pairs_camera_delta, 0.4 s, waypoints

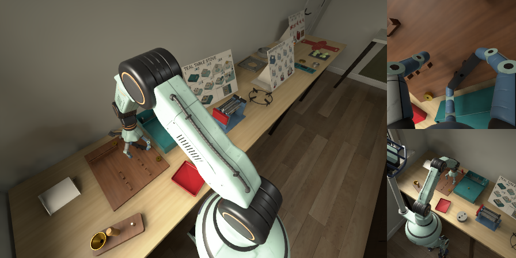R -299 103 762, -6 75 65, 32 -61 73, 93, tips 0 -52 147, 52 25 147, -50 24 147. Base. Camera 700, 0 -63 -78

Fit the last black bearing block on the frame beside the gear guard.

position x=+0 y=-4 z=-5 rotation rx=+0.0 ry=-0.3 rz=-0.4 grip=-16 thumb thumb_x=+0 thumb_y=+1 thumb_z=+0 index index_x=-13 index_y=-3 index_z=+0 middle middle_x=+13 middle_y=-3 middle_z=+0
